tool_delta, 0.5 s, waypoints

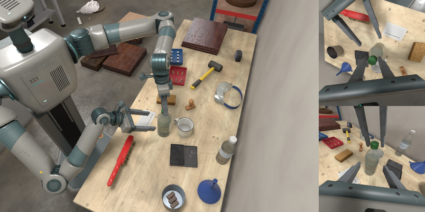R -46 897 596, 79 55 29, 35 0 -94, 87. L 29 842 623, 10 96 -26, -12 27 96, 48. Camera 1056, 0 79 61, 100 0 0

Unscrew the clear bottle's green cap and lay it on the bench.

R501501564500500500500 L499498493482517620499
